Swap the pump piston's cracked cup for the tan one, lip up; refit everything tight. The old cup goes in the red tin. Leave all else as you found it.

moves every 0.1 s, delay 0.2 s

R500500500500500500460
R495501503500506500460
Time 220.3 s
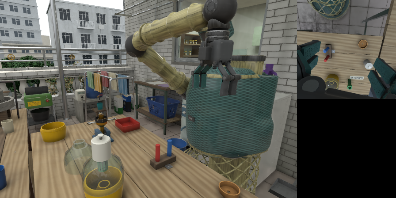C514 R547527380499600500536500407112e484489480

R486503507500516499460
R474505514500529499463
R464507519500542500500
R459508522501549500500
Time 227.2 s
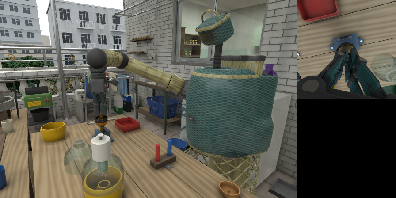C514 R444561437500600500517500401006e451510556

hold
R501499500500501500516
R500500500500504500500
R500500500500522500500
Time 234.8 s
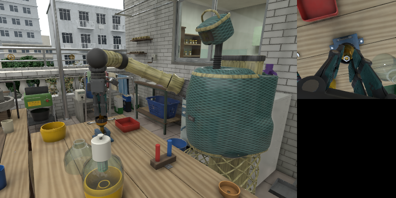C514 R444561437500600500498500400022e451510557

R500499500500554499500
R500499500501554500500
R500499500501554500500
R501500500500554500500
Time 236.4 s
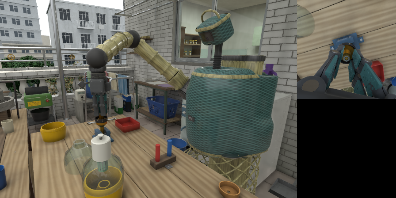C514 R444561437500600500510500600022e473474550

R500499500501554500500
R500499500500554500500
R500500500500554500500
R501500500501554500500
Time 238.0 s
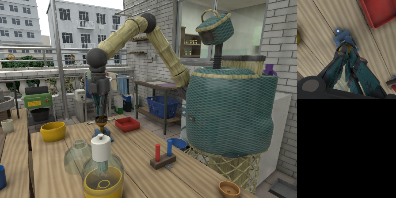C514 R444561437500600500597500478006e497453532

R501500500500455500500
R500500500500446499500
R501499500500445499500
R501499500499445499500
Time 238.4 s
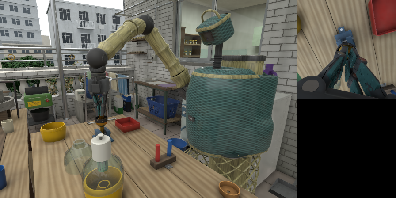C514 R444561437499600500600501509006e492457536

R501499500499445499500
R501499500499446499500
R501499500499446499500
R501499500499446499500
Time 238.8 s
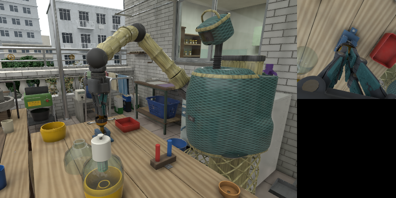C514 R444561437499600501562500579006e480467545

R501500500499446499500
R501500500499446499500
R501499500499446499500
R501500500500446499500
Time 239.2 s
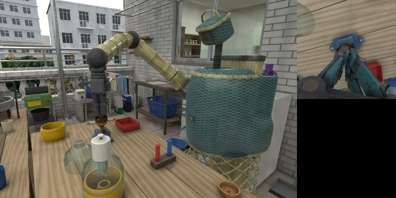C514 R444561437499600500486500599006e470478551

R501500500500446500500
R501500500499446499500
R501500500499446499500
R501500500500445500500
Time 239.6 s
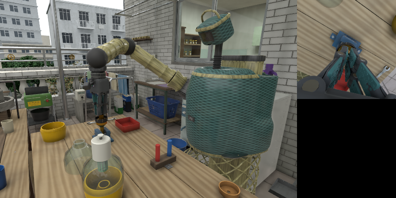C514 R444561437499600500419499559006e463488554

R501500500500445500500
R501500500499446499500
R501500500500446499500
R500500500500445500500
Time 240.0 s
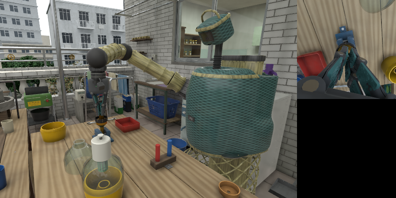C514 R444561437499600500402500483006e458497556

R500500500499445500500
R500500500499446500500
R500500500500446500500
R500500500500446500500
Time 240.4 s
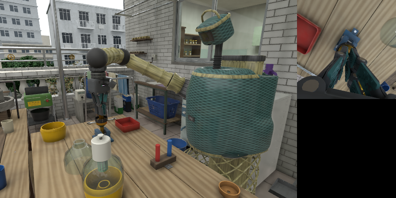C514 R444561437500600500445500417006e454505557

R500500500499450500500e492519500
R500500500500468500500
R500500500500488500500
hold
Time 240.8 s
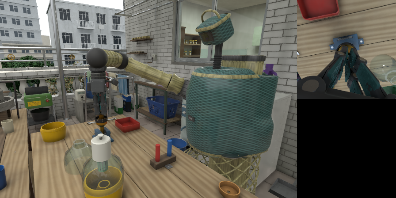C514 R444561437500600500519500402006e450512557

hold
R500500500500501500516
hold
hold
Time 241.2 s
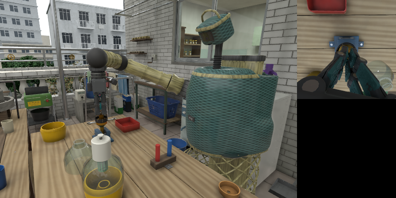C514 R444561437500600500530500405006e450513556

hold
R501500499500503500500
R501499499500522500500
R501499500500543500500
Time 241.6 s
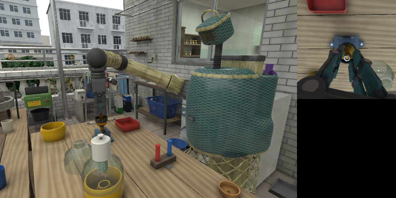C514 R444561437500600500529500404022e450513556

R501499500500553500500
R500500500500554500500
R500500500500554499500
R500499500500554500500
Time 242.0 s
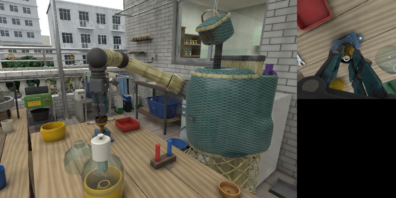C514 R444561437500600500478500402022e452508557

R501499500500554500500e508484499
R501499500500554500500
R500500500500554500500
R500499500500554500500
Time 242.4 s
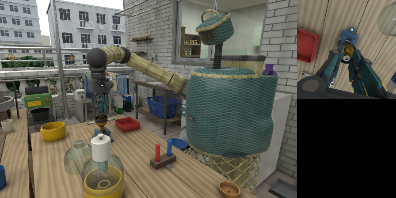C514 R445561437500600500415500448022e456500556

R501499499501554500500
R500499499501554500500
R500500500500554500500
R500500500500554500500
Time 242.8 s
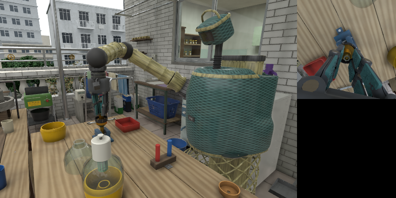C514 R445561437500600500403500525022e460492555

R500499500500554500500
R501499499500555500500
R501499500500554500500e516478493
R500499500501554500500
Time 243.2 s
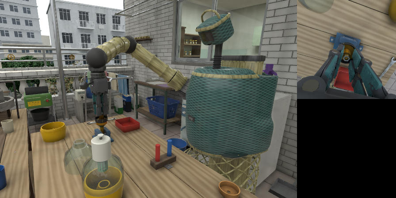C514 R444561437500600500451500587022e466482553

R500500500501554500500
R501500499501554501500
R501499500500554501500
R500499500500554500500
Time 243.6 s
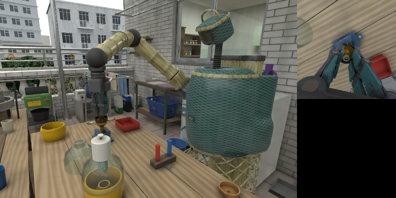C514 R444561437501600500529500596022e474472549

R500499500500554500500
R500500500501554500500
R501500500501554500500
R500500500500551500500
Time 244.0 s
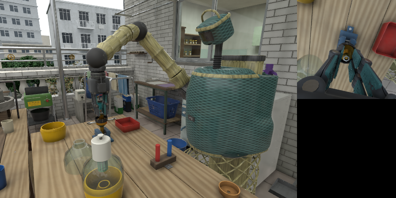C514 R444561437500600500589500545022e485462542

R500499500500532500500
R500499500500512500500
hold
hold
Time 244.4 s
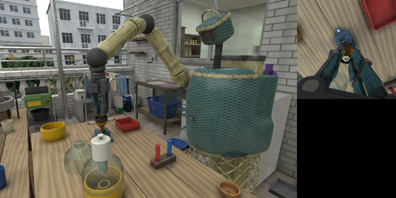C514 R445561437500600500598500480022e495454534

R501500499500500500478
hold
R500500500
hold
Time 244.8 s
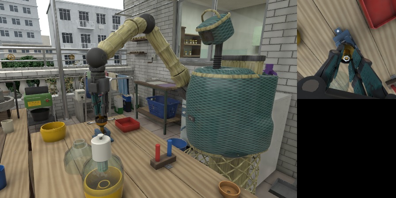C514 R445561437500600500597500478021e496454534

hold
hold
R500499500500477500500
R500499500500455500500
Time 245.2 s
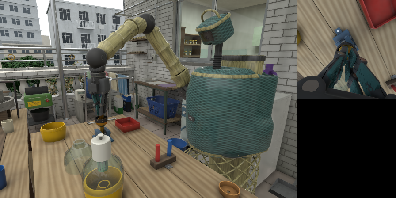C514 R444561437500600500597500478006e496454534

R500499500500446500500
R500499500499446500500
R500499500499445500500
R500499500499446500500
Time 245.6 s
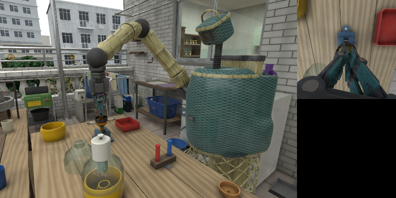C514 R444561437500600501592500539006e487460540

R500499500499446499500
R500499500499446499500
R500499500499446500500
R501499500499446500500
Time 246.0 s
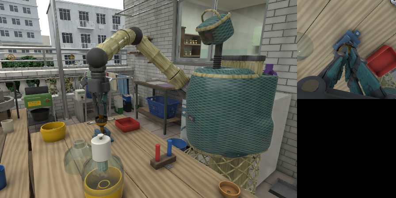C514 R444561437500600500536500593006e476470548

R500499500500446500500
R500499500500446500500
R500499500499446499500
R500499500499445499500
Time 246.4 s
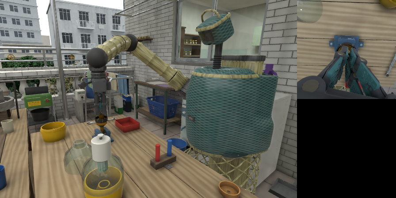C514 R444561437499600500458499591006e467481552

R500499500500446500500
R500499500500446500500
R500499500499446500500
R500499500499446500500
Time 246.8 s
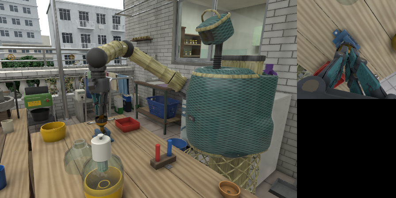C514 R444561437500600500405500532006e461491555

R500499500500445500500
R500499500500445500500
R500500500499446500500
R500500500499446500500
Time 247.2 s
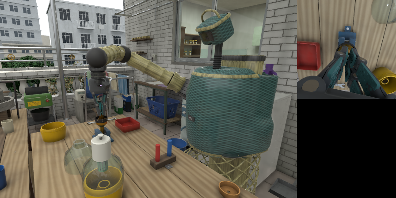C514 R444561437500600500411500454006e456499556

R500500500500446500500
R500500500500446500500e492520500
R500500500500445500500
R500500500500449500500
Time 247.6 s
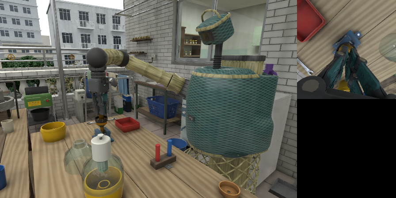C514 R444561437500600500471500404006e453507557

R500500500500468500500
hold
R500500500500498499500
hold
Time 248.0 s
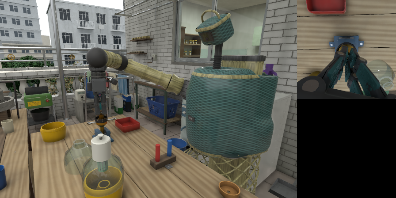C514 R444561437500600500529500404006e450513556

hold
R500500500500501500516
hold
hold
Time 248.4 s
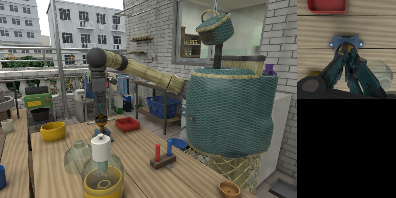C514 R444561437500600500530500405006e450513556

hold
R501500499500504500500
R501500499500522500500
R501500499500542500500
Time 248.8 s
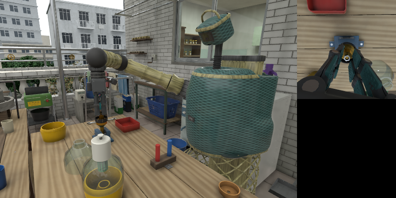C514 R444561437500600500529500404022e450513557

R501499500501552500500
R501499500501554500500e506485500
R500499500500554500500
R500500500500554500500
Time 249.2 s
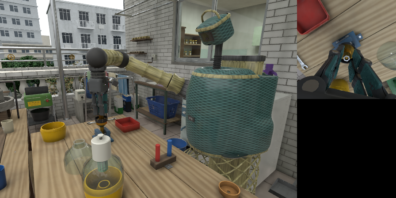C514 R444561437500600500469500405022e452508556

R501499500500554500500
R501499500500554500500
R500499500500554500500
R500500500500554500500
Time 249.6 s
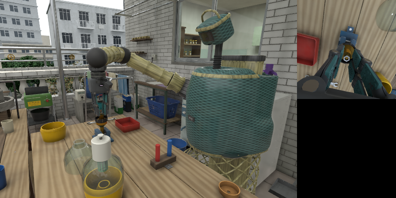C514 R445561437500600500410500457022e455501556

R500500499500554500500
R500499499500554500500e511482496
R500499500501555500500
R500500500500554500500
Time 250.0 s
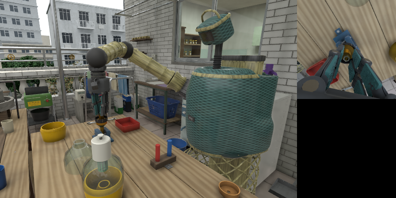C514 R444561437500600500406500535022e460492555

R501499500500554500500
R501499500500554500500
R500499500501554500500
R500500500501554500500
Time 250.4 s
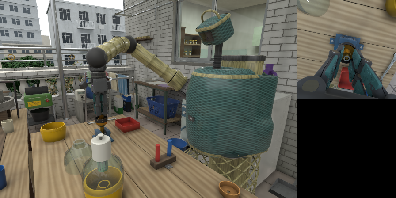C514 R444561437500600500460500592022e466484553

R500500500500554500500
R500499500500555500500
R500499500501554500500
R501499499501554501500
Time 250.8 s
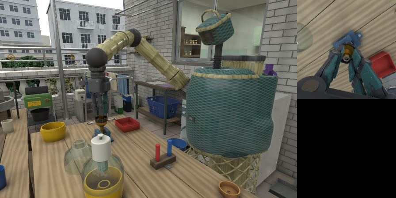C514 R444561437500600500538500592022e474473549

R501500499501554501500
R501499500500554500500
R500500500500554500500
R500500500500550500500
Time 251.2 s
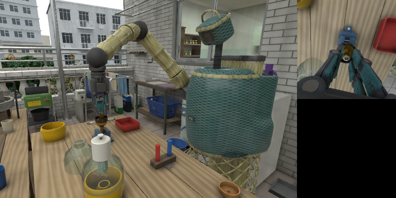C514 R445560437500600500593500536022e484463542

R500499500500532500500
R500499500500513500500
hold
hold
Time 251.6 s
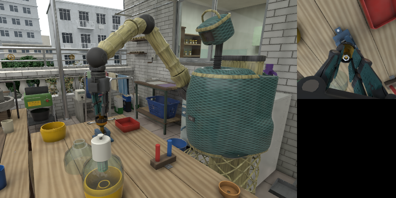C514 R445560437500600500598500479022e495455535

R501500499501499500478
R500500500
hold
hold
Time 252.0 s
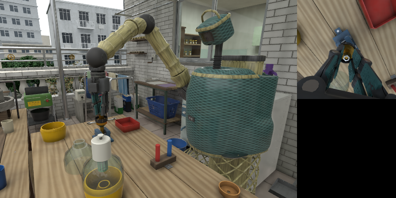C514 R445560437500600500597500478017e495455534

hold
hold
R500499500499478500500
R500499500499455500500
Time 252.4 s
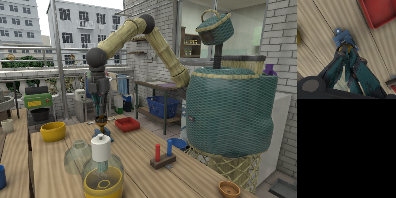C514 R444560437500600500598500478006e495455534

R500499500499446500500
R500499500499446500500
R500499500499446500500
R500499500499446500500
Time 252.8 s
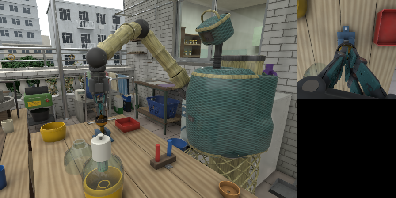C514 R444560437500600501592500539006e487461540

R500499500499446500500
R500499500499445499500
R500499500499445499500
R500499500499446500500
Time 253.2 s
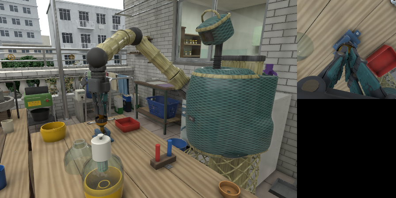C514 R444560437500600500536500593006e476471548

R500499500499446500500
R500499500500446500500
R500499500500446500500
R500499500499446500500
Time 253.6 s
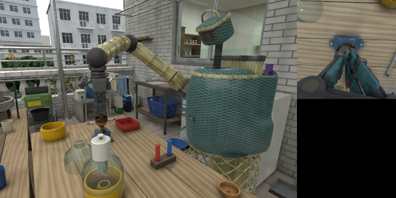C514 R444561437500600500458500591006e467482553

R500499500499446500500
R500499500500445500500
R500499500500445500500
R500499500500446500500
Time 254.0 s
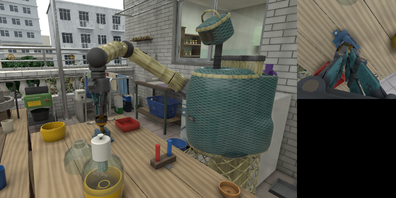C514 R444561437500600500405500532006e461491555

R500499500500446500500
R500499500500446500500
R500499500500446500500
R500499500500446500500e490521500
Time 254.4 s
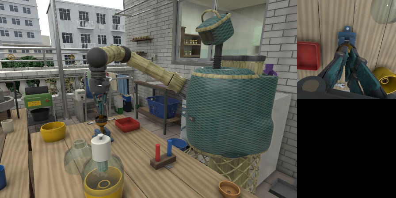C514 R444561437499600500411500454006e456500556

R500499500500446500500
R500499500500445500500
R500499500500445500500
R500501500500450500500
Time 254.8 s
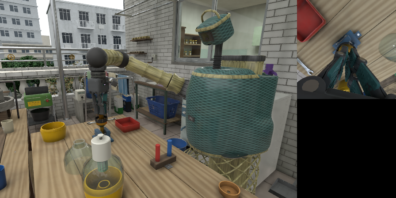C514 R444560437500600500472500404006e452508557

R500499500500468500500
R501497500
hold
R501499499
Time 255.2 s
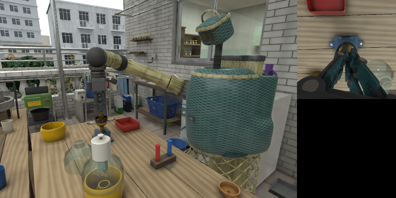C514 R444560437500600500529500404006e450514557

hold
hold
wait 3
R501500499
hold
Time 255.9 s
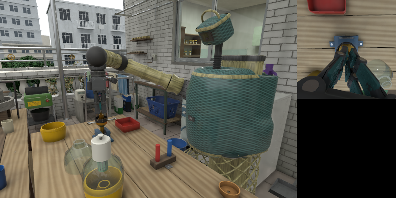C514 R444559437500600500529500404006e450513556

hold
hold
R506493498
R513487494
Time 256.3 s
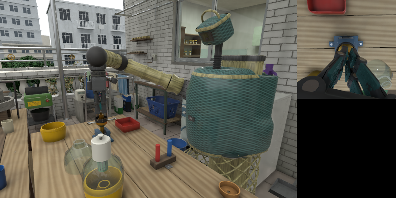C514 R444559437500600500529500404006e450513556

R526489487
R538496481
R546501477
R549503475e502495472
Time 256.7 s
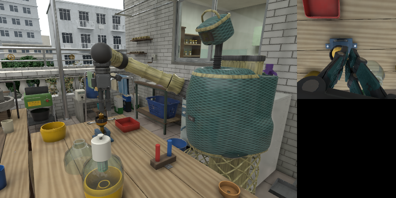C514 R452556433500600500529500404006e451510554

R547514477500499499500
R540527480
R526541487
R514550493
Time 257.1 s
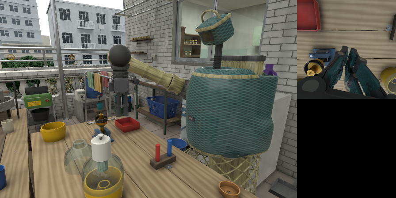C514 R472560423500600500530500405006e452508542

R505554498
R502552500
R501540500
R500527500
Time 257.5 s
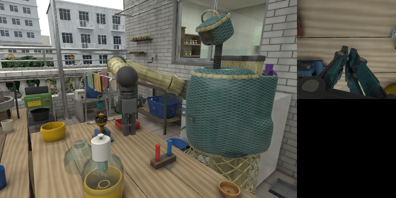C514 R478581420500600500530500405006e449515536

R500517500
R500511500
R500506500
hold
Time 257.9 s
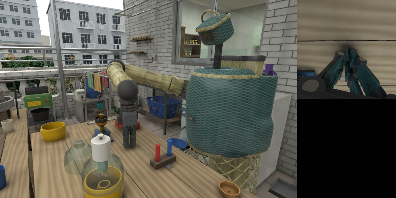C514 R478592420500600500530500405006e447521535

hold
R501500500
R501499500500500500524
hold
R500499500
